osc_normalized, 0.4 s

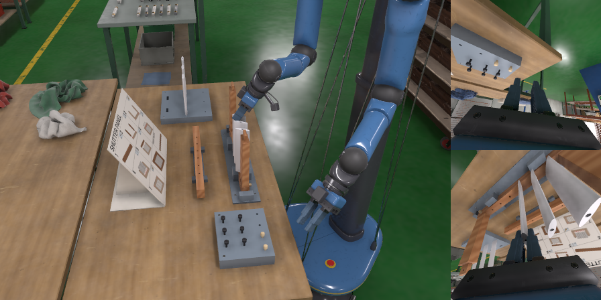R 426 -112 231, 36 -35 -86, 71 71 0, 11. L 453 375 141, 66 7 -75, -10 99 0, 24. Base. Camera 986 1000 982, -34 -74 -59, -90 43 -2

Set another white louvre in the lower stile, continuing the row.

[0.000, 0.000, 0.000, 0.000, 0.000, 0.000, 0.53, 0.000, 0.000, 0.000, 0.000, 0.000, 0.000, 0.48, 0.000, 0.000, 0.000]
